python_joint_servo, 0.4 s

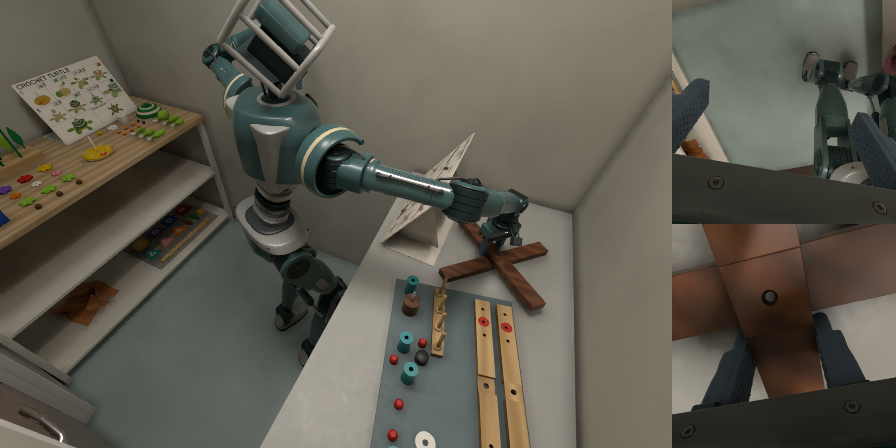R joints 90 64 -121 69 -78 62 112, 468 -513 31, 0 0 -100, -94 35 0, 43. L joints 150 85 -115 125 -65 115 -136, 284 362 351, 1 1 -100, -1 -100 -1, 110. Torso joints 433. Base. Camera -358 -762 865, 43 56 -71, 79 -61 0
right.servo_j([1.573, 1.114, -2.109, 1.196, -1.361, 1.079, 1.960])
right.gripper.move(0.043)
left.servo_j([2.615, 1.484, -1.999, 2.180, -1.133, 2.012, -2.375])
left.gripper.move(0.110)
torso.move(0.433)
base.move(0.000, 0.000, 0.000)

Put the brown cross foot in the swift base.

right.servo_j([1.557, 1.106, -2.108, 1.187, -1.360, 1.066, 1.959])
right.gripper.move(0.034)
left.servo_j([2.615, 1.485, -1.999, 2.181, -1.134, 2.013, -2.375])
